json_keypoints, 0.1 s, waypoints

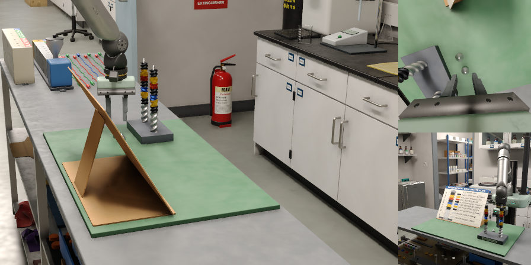R 553 151 77, 0 -1 -100, -97 23 0, 35. Base. Camera 97 -1693 661, 35 88 -32, 93 -36 1
{"arm": {"points": [553.4, 152.2, 197.4, 579.7, 145.0, 77.4, 526.5, 157.4, 77.4]}, "base": [0.0, 0.0, 0.000]}

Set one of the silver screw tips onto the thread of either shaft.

{"arm": {"points": [551.9, 152.5, 189.4, 579.3, 147.6, 69.5, 525.3, 156.0, 69.3]}, "base": [0.1, 0.0, 0.000]}
